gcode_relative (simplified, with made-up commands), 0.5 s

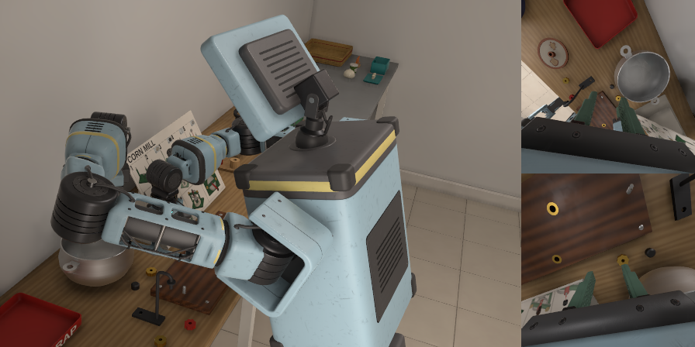R 450 0 91, 0 0 -100, 3 100 0, 48. L 476 180 278, 1 0 -100, 76 -65 1, 39. Base. Camera -309 1070 1020, 37 -80 -47, -88 -46 10

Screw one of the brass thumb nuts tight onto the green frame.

T1 G91 G1 X5.7 Y37.2 Z-26.7 A-0.2 B0.3 C18.7 S48.4
